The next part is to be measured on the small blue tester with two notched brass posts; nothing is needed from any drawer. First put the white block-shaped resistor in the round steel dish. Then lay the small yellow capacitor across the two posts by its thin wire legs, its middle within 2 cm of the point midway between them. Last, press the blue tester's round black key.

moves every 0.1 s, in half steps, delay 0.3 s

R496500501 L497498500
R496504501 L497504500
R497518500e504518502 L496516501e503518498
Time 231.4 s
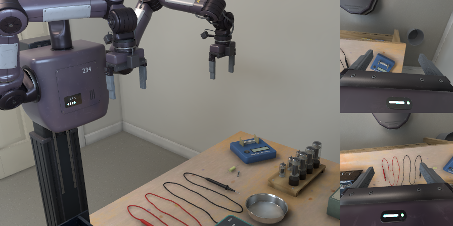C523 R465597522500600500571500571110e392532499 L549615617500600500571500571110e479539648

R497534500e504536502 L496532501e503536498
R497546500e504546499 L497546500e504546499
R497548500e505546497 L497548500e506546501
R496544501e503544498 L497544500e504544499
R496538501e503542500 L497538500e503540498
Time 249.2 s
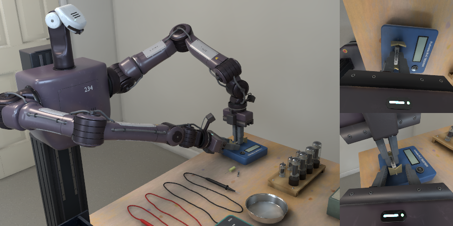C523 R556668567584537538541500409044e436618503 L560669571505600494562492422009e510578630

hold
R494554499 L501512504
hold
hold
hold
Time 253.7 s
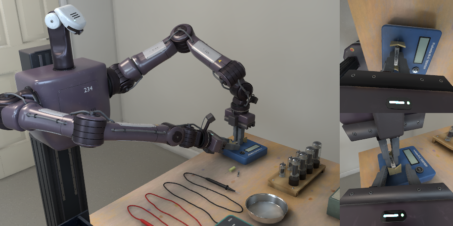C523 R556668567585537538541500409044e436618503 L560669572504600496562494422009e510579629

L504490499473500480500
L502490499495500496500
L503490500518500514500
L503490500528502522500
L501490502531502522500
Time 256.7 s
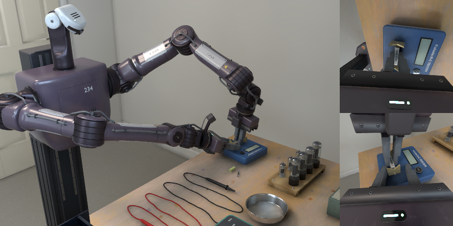C523 R556668567585537538541500409044e436618503 L560669572494600507562510422009e512576617

L502488499472502478500
L502488499469500478500
R489554495 L502488499472500481500
L502488499493502497500
L502488499518502514500
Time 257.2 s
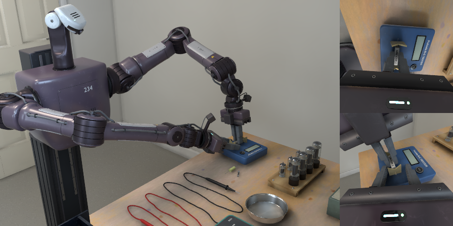C523 R556668567585537538541500409044e436618503 L560669572517596480560473424009e507586646

L502488499529500524500
R491554494493500515500 L500488500531500522500
L500488500530500521500
R490554500 L500488500530500521500
L500488500530500521500
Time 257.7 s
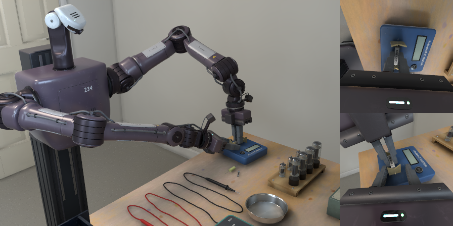C523 R556668567585537538541500409044e436618503 L560669572505600492562491422009e510579632

L500488500527500517500
L502478499506500501500
L502478499483500483500
L503478500471500474500e495510617
R487556502 L502478499471500476500e492522609
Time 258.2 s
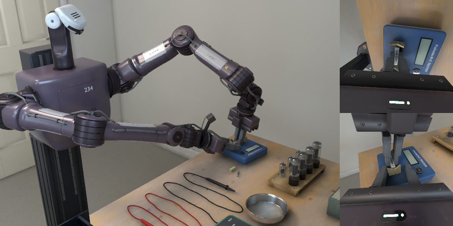C523 R556668567585537538541500409044e436618503 L560669572489598513561517423009e512576609

L500478497482500486500e491510560
R489554495 Le494498516
hold
hold
L502480499485502489500
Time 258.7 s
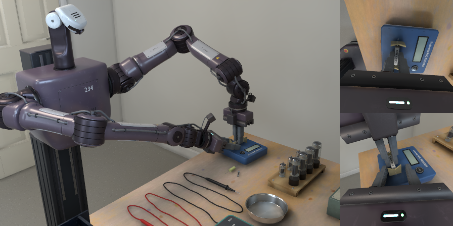C523 R556668567585537538541500409044e436618503 L560669572504600495562493422009e510579631

L500480500472502478500
L501480502467500474500
R487556499 L500480500473500480500
L499480498495500496500
L499480498518502514500
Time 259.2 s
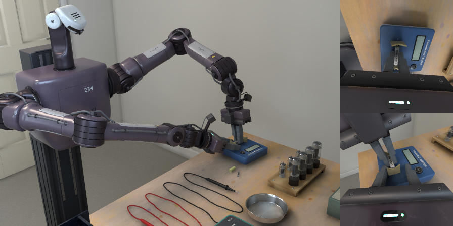C523 R556668567585537538541500409044e436618503 L560669572517596479560473424009e507588647

L499480496528502522500
L499480496528502522500
L500480497527500520500
L499480498530500521500
L500480497530500521500
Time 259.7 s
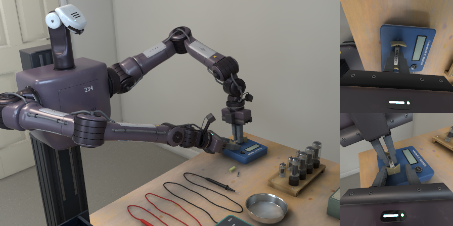C523 R556668567585537538541500409044e436618502 L560669573505600493562491422009e510580633

L499480496526500519500
L499480496506500501500
R489556498 L500482497481500484500
L500482503469500478500
L500482503469500478500
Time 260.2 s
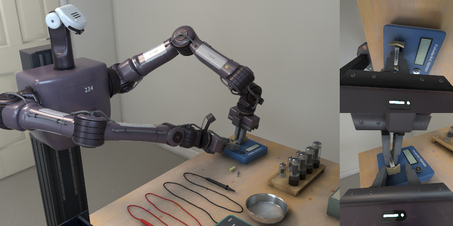C523 R556668566585537538541500409044e436618502 L560668572490599514561517422009e512576610

L498482501471500476500
R487556499 L498480501471500476500
L498478501469500478500
L498478501473500480500
L497476500495500496500
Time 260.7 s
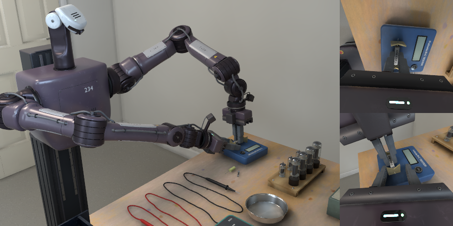C523 R556668567585537538541500409044e436618502 L560668572512598485560480423009e508583641

L499476498518502514500
L499476496527502520500
L499476496530502521500
R489556495 L499478496528502522500
L500478497528500522500
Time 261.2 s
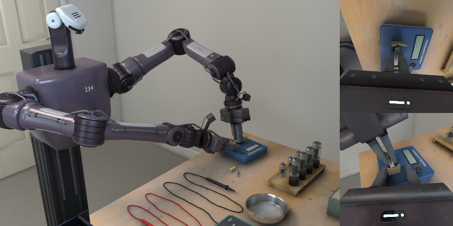C523 R556668567585537538541500409044e436618502 L560668573510599487561484423009e508581639

L500476497528500522500
L501476494526500519500
L501476494504500502500
L499478498481500484500
R487558502 L499480506469498478500
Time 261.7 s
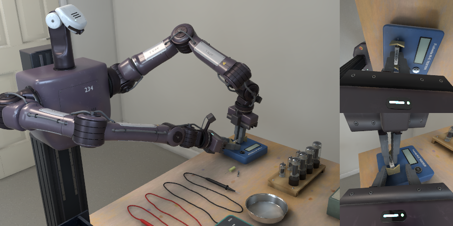C523 R556668567585537538541501409044e436618502 L560668572488598514560518422009e511576608

L499480506469498478500
L498480504470500479500
R488558497 L498478501469500478500
L498478501469500478500e482568602
L498478501473502480500e482574584
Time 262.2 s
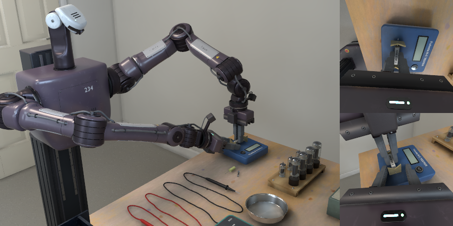C523 R556668567585537538541501409044e436618502 L560667572508599490561488422009e509579635

L497478500494502495500e497510512
L497478500516502513500e514444436
L499478496527502520500e521430402
L499478496530502521500e519444393
L499478496528502522500e516458388
